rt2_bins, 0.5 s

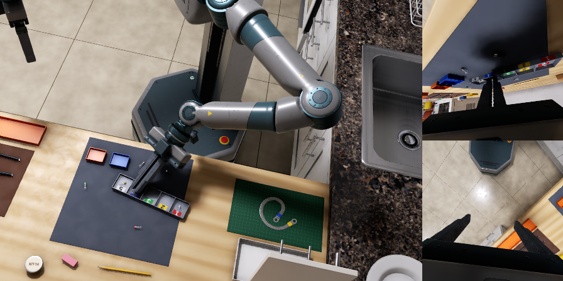R 642 110 173, 0 0 -100, 0 100 0, 128. L 473 590 21, 74 31 -60, -39 92 0, 5. Camera 635 1122 1188, -30 -44 -85, -91 40 12

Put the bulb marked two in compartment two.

0 128 128 128 128 128 128 0 128 128 129 128 128 128 235
